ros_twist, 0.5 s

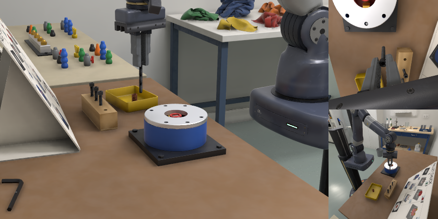R 474 -112 1034, 0 -1 -100, 99 17 0, 12. Base. Camera 1043 947 1329, -48 -81 -33, -86 51 0

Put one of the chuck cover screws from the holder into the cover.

twist: {linear: {x: -0.131, y: 0.145, z: -0.012}, angular: {x: -0.01, y: -0.01, z: 0.45}}
gripper: {position: 0.000}
cmd_vel: {linear: {x: 0.000, y: 0.000}, angular: {z: 0.000}}
